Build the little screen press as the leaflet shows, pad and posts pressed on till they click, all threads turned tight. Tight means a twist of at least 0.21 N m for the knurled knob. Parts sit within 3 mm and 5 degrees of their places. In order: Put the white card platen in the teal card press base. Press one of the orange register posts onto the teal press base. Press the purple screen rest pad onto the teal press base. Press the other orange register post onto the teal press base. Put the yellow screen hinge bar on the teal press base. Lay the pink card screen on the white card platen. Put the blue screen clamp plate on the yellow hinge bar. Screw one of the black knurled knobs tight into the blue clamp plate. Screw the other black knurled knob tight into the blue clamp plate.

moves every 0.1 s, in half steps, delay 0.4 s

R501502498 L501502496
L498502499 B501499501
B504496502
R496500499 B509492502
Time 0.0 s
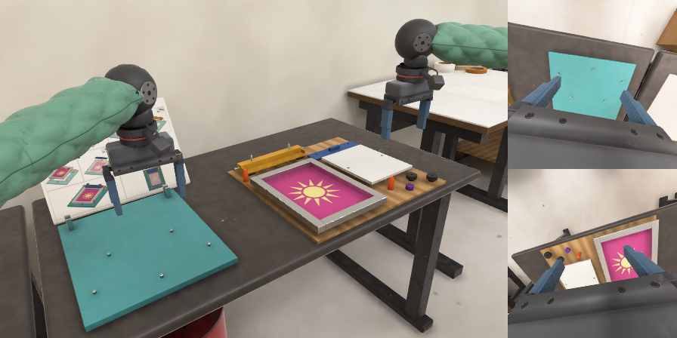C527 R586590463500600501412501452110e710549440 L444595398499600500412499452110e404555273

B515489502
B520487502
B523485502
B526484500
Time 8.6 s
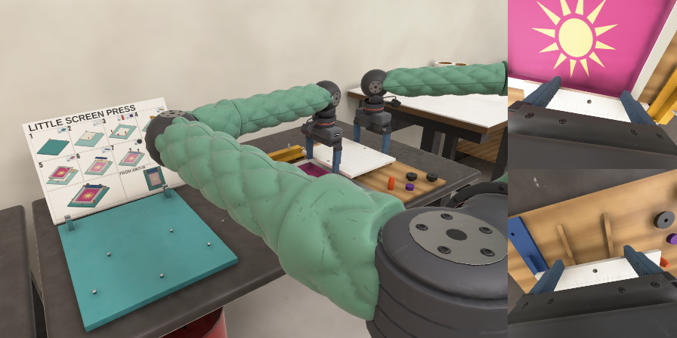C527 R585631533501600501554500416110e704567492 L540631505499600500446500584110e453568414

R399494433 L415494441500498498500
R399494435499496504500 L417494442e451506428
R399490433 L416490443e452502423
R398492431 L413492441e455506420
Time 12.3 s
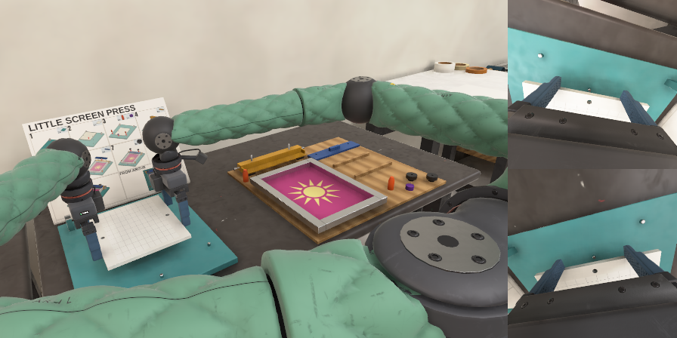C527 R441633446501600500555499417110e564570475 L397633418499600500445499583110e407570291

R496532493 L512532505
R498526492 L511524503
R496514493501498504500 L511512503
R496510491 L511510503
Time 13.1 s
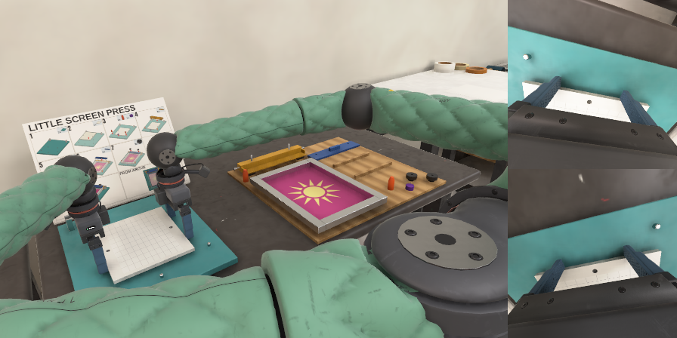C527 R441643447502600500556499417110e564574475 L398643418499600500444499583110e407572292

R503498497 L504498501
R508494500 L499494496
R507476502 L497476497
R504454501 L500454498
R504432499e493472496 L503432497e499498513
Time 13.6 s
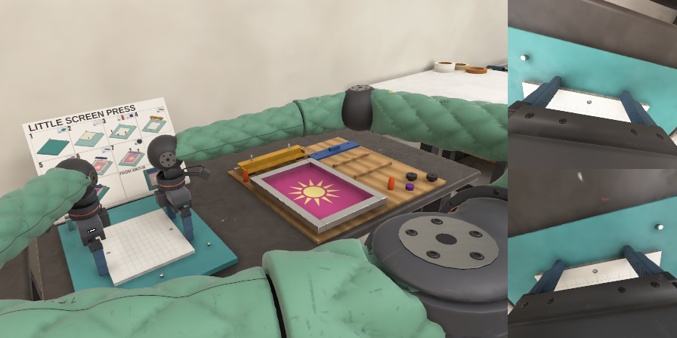C527 R441644447501600500556499417110e564575475 L398644418499600500444499583110e407572292

R504420499e490466494 L503420497e498484509
R504412499e489466490 L502414500e497478511
R502416500e489468490 L502416501e498480517
R497438497e484478485 L509438504
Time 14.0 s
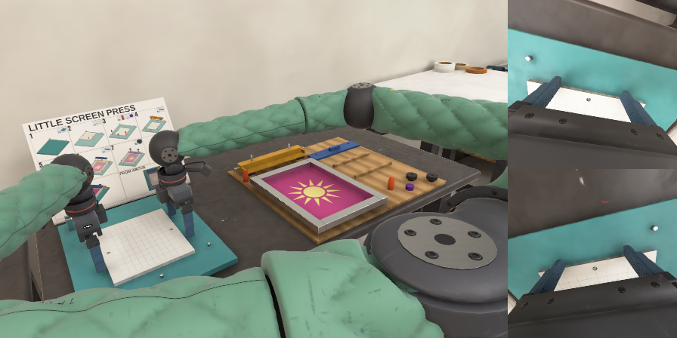C527 R442640447500600500556500417110e565573477 L397640418500600500445500583110e407571292

R489460490 L514458507
R492480492 L511480503
L504492501
hold
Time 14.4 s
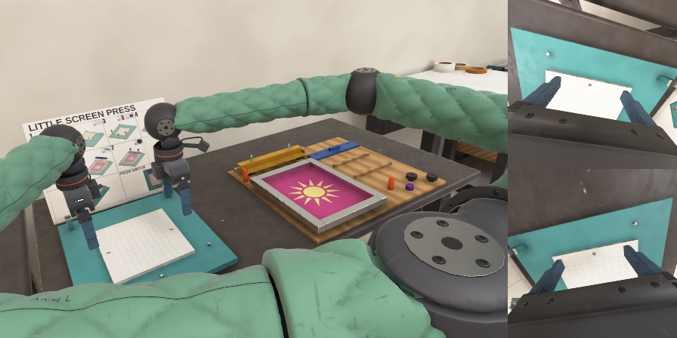C527 R442623447500600500556501417110e566564477 L397623417500600500445500583110e407567291

hold
hold
hold
R504498499 L504496501
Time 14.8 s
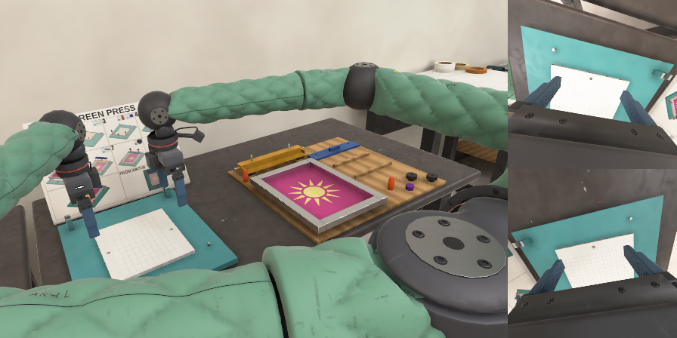C527 R440618446500600500556500417110e564561475 L398618418500600500445500583110e407566292

R506498500 L506496500
L506496500
hold
hold
hold
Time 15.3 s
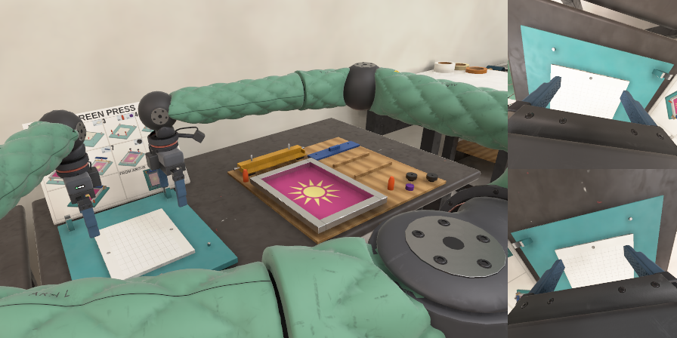C527 R441618446500600500556500417110e564561476 L399618418500600500445500583110e407566292

B502498500
B507493500
B512489500
B513487500
B509491500
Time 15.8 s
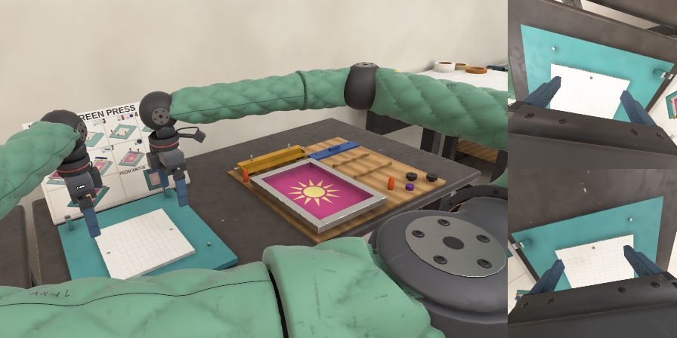C527 R441618446500600500556500417110e565561476 L399618418500600500445500583110e407566292

hold
hold
hold
hold
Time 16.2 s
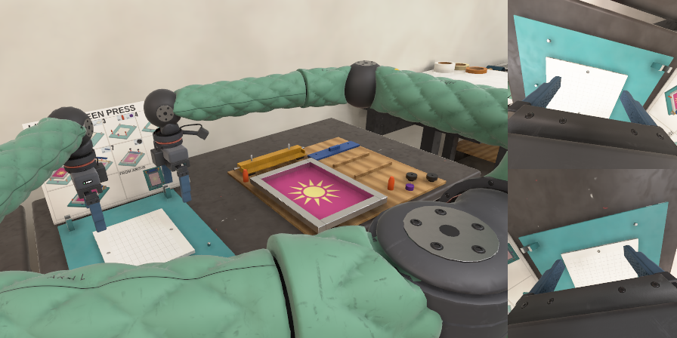C527 R443618452500600500556500417110e566561482 L401618425500600500445500583110e408566298

hold
hold
hold
hold
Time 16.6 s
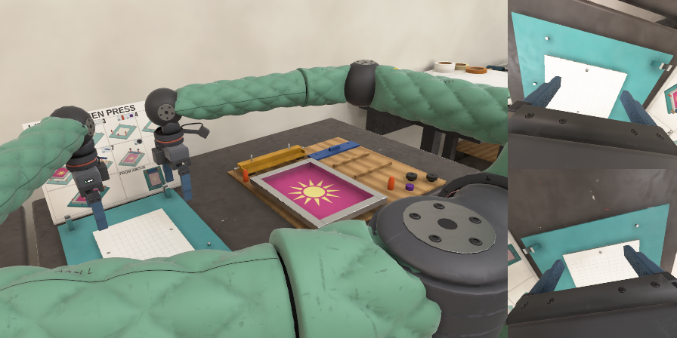C527 R443618452500600501556501417110e566561482 L401618424500600500445500583110e409566298

R513496511500500500460 L513496509500498500460
R528496528500500500460 L525498525500494500460
R545496548500500500460 L542502545500492500460
R557496562500500500460e548506533 L554502561500488500460
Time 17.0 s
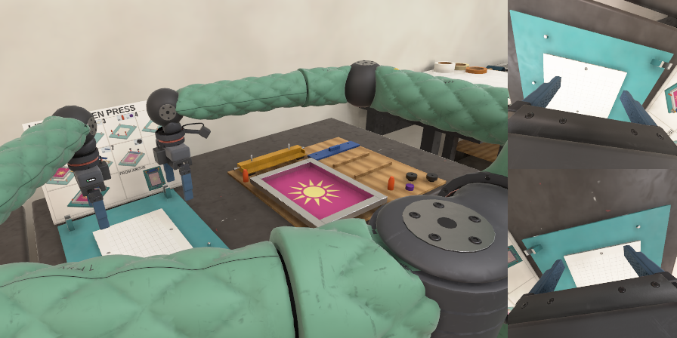C527 R443618453500600500556500417110e567561483 L401618426500600500445500583110e409566299

R566494574500500500463e555504538 L565504570500484500468
R571494577e561504538 L571504577500484502500
R571494579 L571504579500484502500e498498591
R572494581 L571504579500484500500
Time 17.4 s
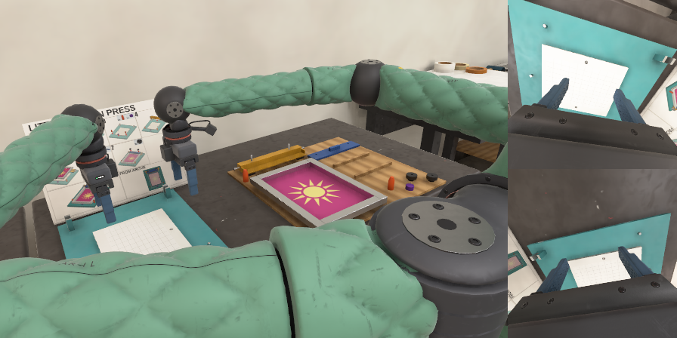C527 R448618458500600500556500417080e572562487 L406619430500600500442500581072e408566304

R571494577 L571502577500484500500
R571496579500502500500 L573508579500484500500
R569494579e560506526 L571504579502484500500e514506596
R571494579e562504524 L573504579502482500500e517504599
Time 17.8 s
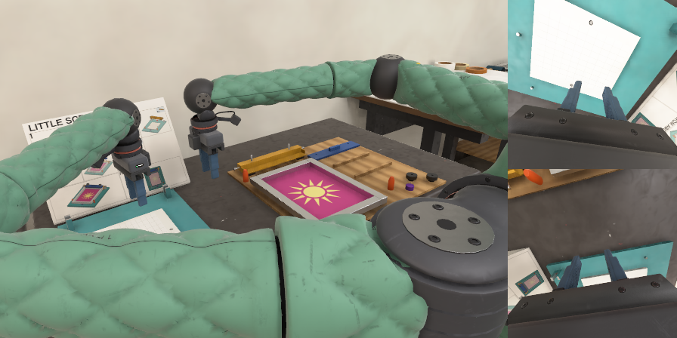C527 R463618475500600501556500417043e588561496 L420621447500600500432500574040e408566321

R571494577e559508520 L573504577500482500500e519506600
R573494577e558510518 L573506577500484500500e523508601
R575496576e560510516 L571506579502484500500e525512601
R577494576e562508515 L571504579502484500500e534508601
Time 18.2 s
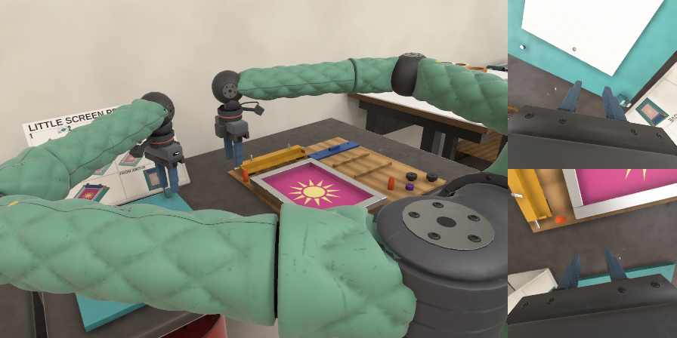C527 R478617492500600500556500417043e605561503 L436622464500600500424500565040e409566340

R579494575e563508513 L573504579500484500500
R580494571e556508511 L573504579500484502500
R582494570 L573506579500482502500
R581494568 L571506577502482500500
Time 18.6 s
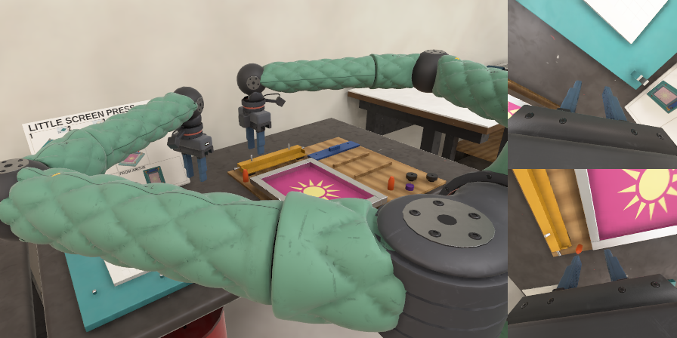C527 R494617509500600500556500417043e621561508 L452624481500600500416500554040e414566360

R583494566e559510506 L569506578502484500500e552514594
R586496563e561508503 L566512572500486500500e552512594
R590496562e560506501 L548524552500490500500
R589498560e558508500 L525534525502494500500
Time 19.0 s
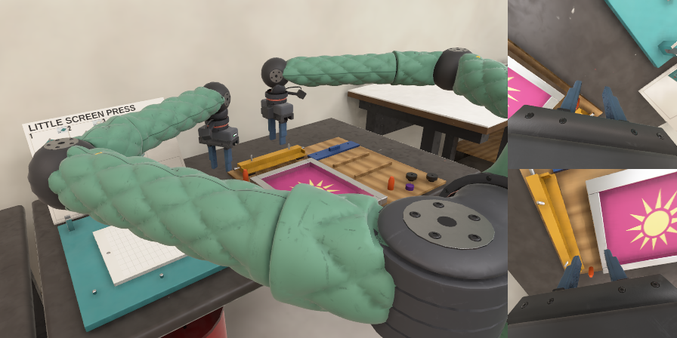C527 R511616525500600500556500417043e638561510 L467626498500600499410500543040e423566380

R589494558500502500500 L508522506
R590490556
R589496552
R590496554e552504493
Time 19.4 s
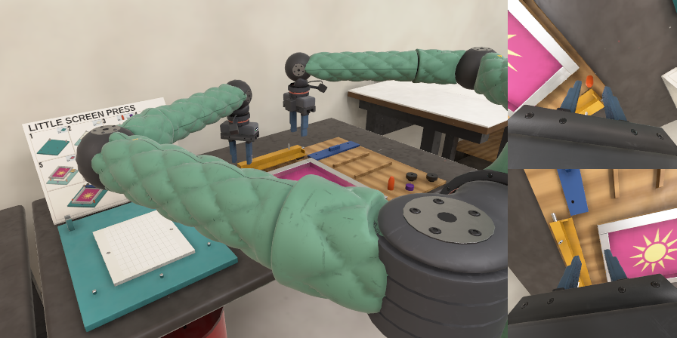C527 R530616539500600500556500417043e654561511 L481630513500600499406500533040e432568395

R592496555
R590494554 L500498498
R590494554
R588496554e539504490
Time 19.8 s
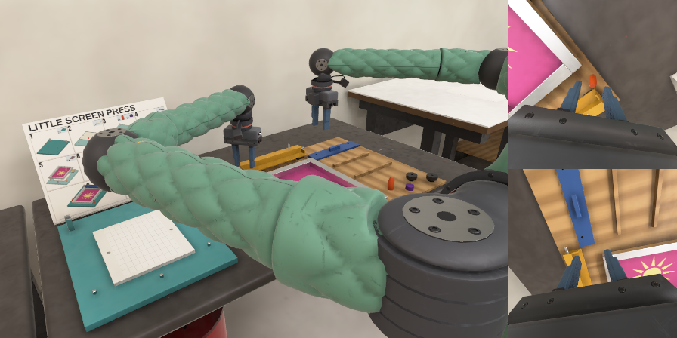C527 R550615551499600500555500416043e670563509 L482633514500600500405500532040e433570396

R588496554
R585494553
R577494545
R563494536
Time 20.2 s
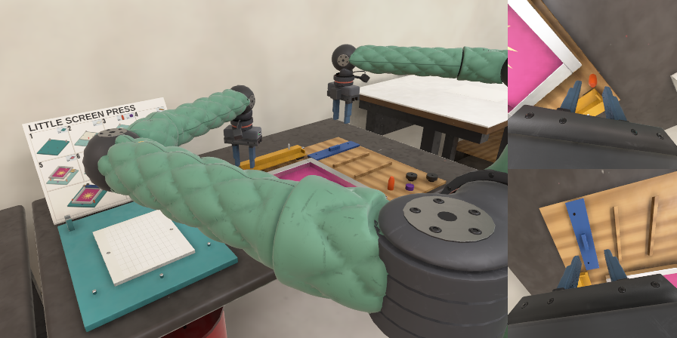C527 R570615563499600500555500416043e684563506 L482633514500600500405500532040e433570397

R541494523e502498500
R524496513e491500504
R509494504
hold
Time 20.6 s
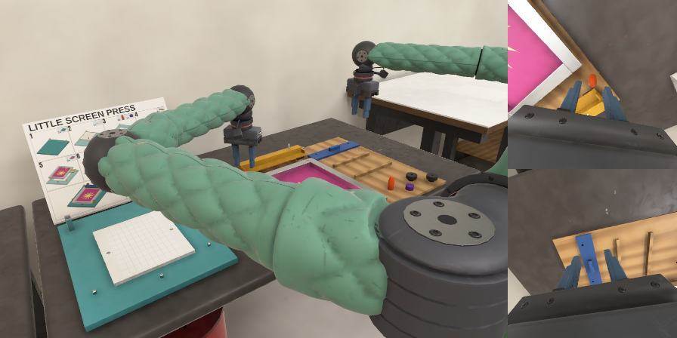C527 R589615575500600500555500416043e695563503 L482633514500600500405500532040e433570396

R500496498
hold
hold
hold
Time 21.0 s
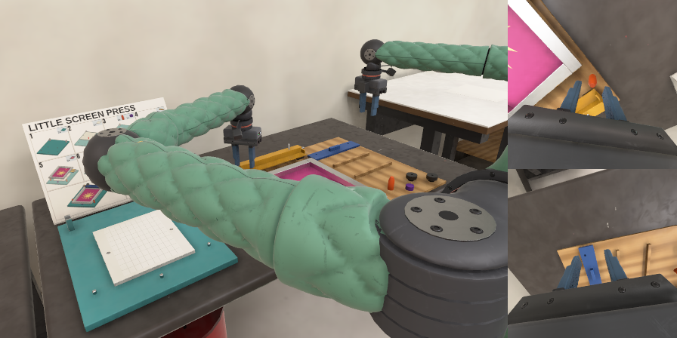C527 R595615578500600500555500416043e698563502 L482633514500600500405500532040e433570396

R497496497
R495496495 L497498497
R497496495
hold
L499496496
hold
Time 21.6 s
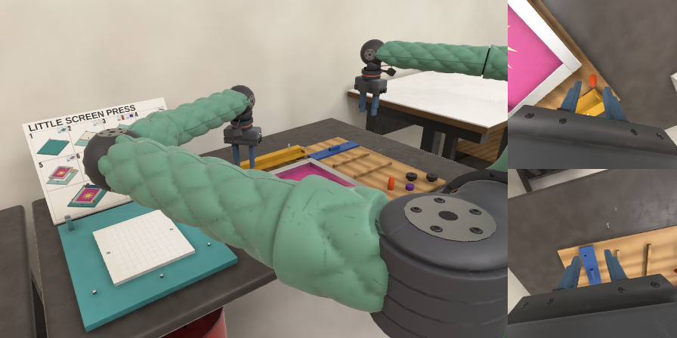C527 R595615578500600500555500416043e698563502 L482633514500600500405500532040e433570396

L500504498
L500520500500500502500
L500536502
L500544500
L501542498
